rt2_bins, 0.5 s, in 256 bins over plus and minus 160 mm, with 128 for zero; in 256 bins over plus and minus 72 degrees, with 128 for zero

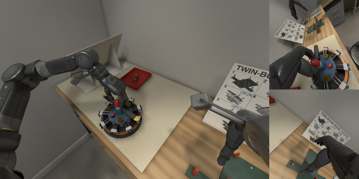R 527 -231 1073, 0 0 -100, 100 0 0, 96, tips 15 -12 123, 21 106 124, 4 106 125, -13 107 122, -28 104 102. L 478 162 987, 0 0 -100, -29 96 0, 24, tips 15 -27 124, 24 -67 125, 7 -66 126, -10 -41 57, -22 -41 51. Base. Camera 282 -162 1398, 51 53 -68, 67 -74 -8

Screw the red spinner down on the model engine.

0 128 128 128 128 128 128 0 128 128 128 128 128 128 128 128 128 128 128 128 128 128 128 128 127 128 128 128 101 173 129 138 130 129 122 129 128 121 129 128 128 128 128 129 128 128 128 128
